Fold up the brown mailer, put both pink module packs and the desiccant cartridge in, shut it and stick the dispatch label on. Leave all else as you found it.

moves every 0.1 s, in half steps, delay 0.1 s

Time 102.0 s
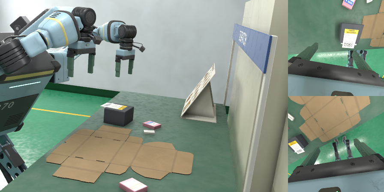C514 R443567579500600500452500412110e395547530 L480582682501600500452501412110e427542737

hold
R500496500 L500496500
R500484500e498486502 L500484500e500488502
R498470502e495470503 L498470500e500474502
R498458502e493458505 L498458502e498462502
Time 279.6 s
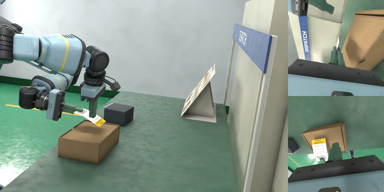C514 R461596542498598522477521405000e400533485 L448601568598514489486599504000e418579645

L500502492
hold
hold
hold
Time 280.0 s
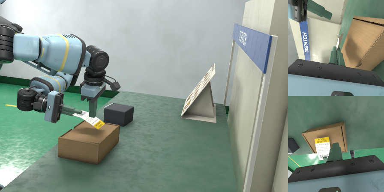C514 R461596542498598522477521405000e400533485 L448601567598514489486599503000e418579644

hold
L500500500
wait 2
R503512515 L496520499501500504500
R509526535 L494540499502500509500
R514542560 L494548501503500513500
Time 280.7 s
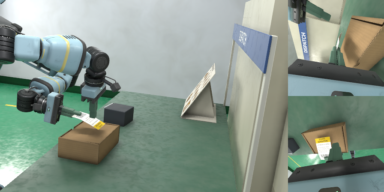C514 R462599546498597522477521405000e402534488 L447606567598517489483599504000e417582644

R517554575 L496548501505502517500
R514560570500502500500e528528561 L498542500504502521500
R512558553 L500532500505500524500e500502502
R504552529 L500518500
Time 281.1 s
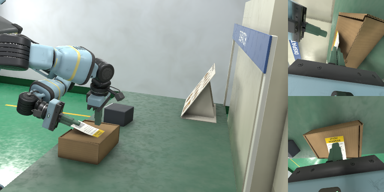C514 R465611560498598522476521405000e408540500 L447615567594532489469595508000e416585645

R500548508 L500504498501500504500
R500536500
R500526500
R498514500
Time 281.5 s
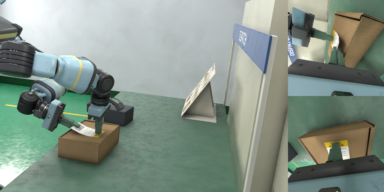C514 R465619561498597522476521405000e409545502 L447615566594534490467594508000e416584645

L500500500500500500514
hold
L500496500
L500494502
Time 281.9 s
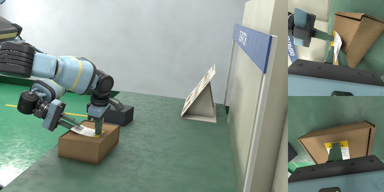C514 R465619561499597522476521405000e409545502 L447615566594534490467594508014e416584645

L496492501
L481492502
R498506500 L468492508
R487494502 L473488531500498500500
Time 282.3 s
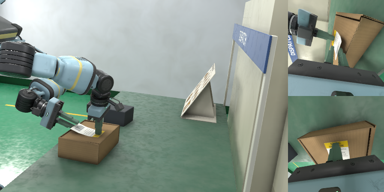C514 R465619561499597522476521405000e409545502 L443613567593534489467594508014e416584645

R474480505 L488480559500494500540e506490542
R459484510 L506476583498486500540e505484556
R452496513 L516480593498478500540e500488559
R468510508 L515488579498476500528
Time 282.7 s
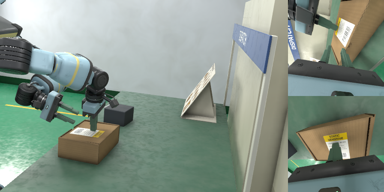C514 R457617563499598522476521405000e407541497 L443609584594534498466594504046e416582656

R489514502 L511494557500480500500
R498516500 L508496542498482500500e474548527
R500514500 L506496542498482500500e445594532
R500512502 L506496558498478500500e422614531
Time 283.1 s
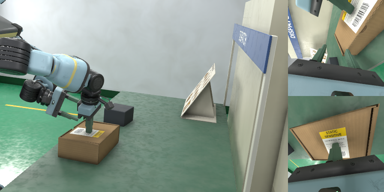C514 R456619563498597522476521405000e407542497 L445607595593534511466594498060e410592663

L512492582498468500500e407614528
R493502503 L515494589498466500500e413594517
R483488505 L511496574498472500500e437560510
R467482510 L506498548500482498500e462534505
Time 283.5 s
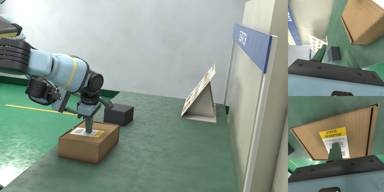C514 R454619564498598522476521405000e407541496 L447606612588535531467594489060e393611667

R457486512 L502498521500492498500
R457508510
R476522505
R494524501
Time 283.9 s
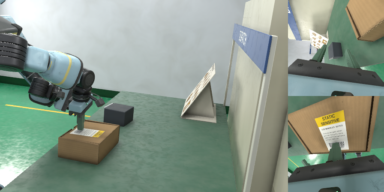C514 R447619566499597522476521405000e406539494 L447606615588534534468594488060e391613668

R500514500 L500500500
R500500500
R498482498498500502500
R498460481496500499540e490468488
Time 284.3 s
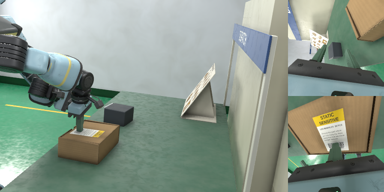C514 R447618566498598522476521405000e406539494 L447606615588534534468594488060e391613668

R497442446493500496540e477454465
R495444415489500496540e466458446
R495454397487500495540e460464437
R492466388485500495537e452468435
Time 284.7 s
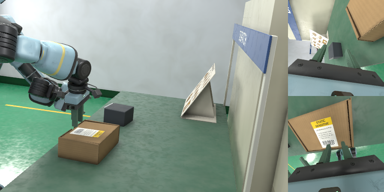C514 R446607549502599514476514404048e399530484 L447606614588534534468594488060e391613668

R493466384485500495500e449468439
R493466386485500495500
R495462393485502493500
R493472405487502495500
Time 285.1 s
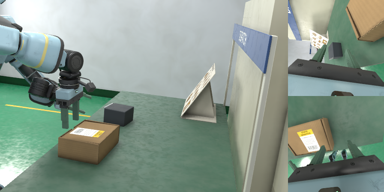C514 R444599525507600503476505403070e387525470 L447606614588534534468594488060e391613668

R496480430490500498500
R499488457492500498500
R500494482
hold
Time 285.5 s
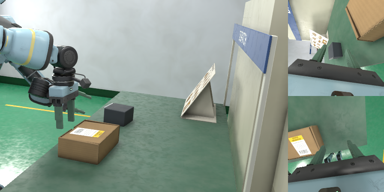C514 R444596514508600498476500403070e382524465 L447606615588534534468594488060e391613668

hold
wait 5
L503492515500508500510e485504522
L506480532500520500500e473504554
L508468551500532500500
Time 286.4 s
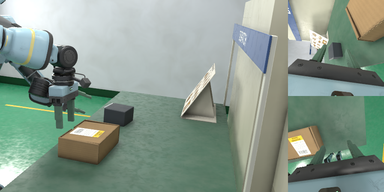C514 R444596514508600498476500403070e382524466 L448605617589535530467594489069e388613673

L510460561500540500500
L509464555498536500500
L507476538498526500500
L503486517500514500500
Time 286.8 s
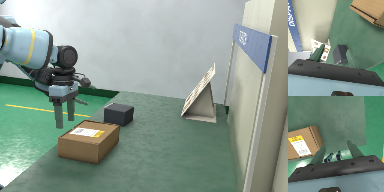C514 R444596514508600498476500403070e382524466 L449597628594534506466594498070e382604697

L501496504
hold
hold
hold
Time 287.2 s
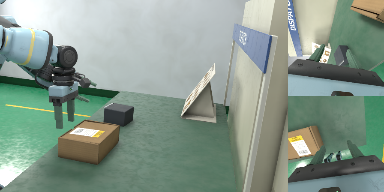C514 R444596514508600498476500403070e382524466 L450596629594534502466594499070e382602699

hold
hold
hold
hold
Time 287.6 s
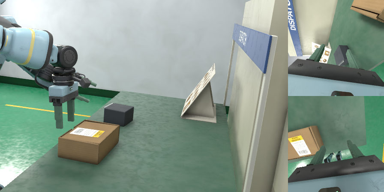C514 R444596514508600498476500403070e382524466 L450596629594534502466594499070e382603699

hold
hold
hold
hold
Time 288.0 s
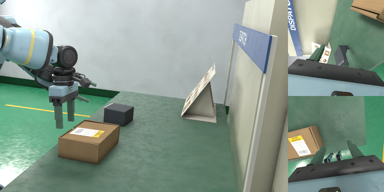C514 R444596514508600498476500403070e382524466 L450596629594534502466594499070e382603699

done
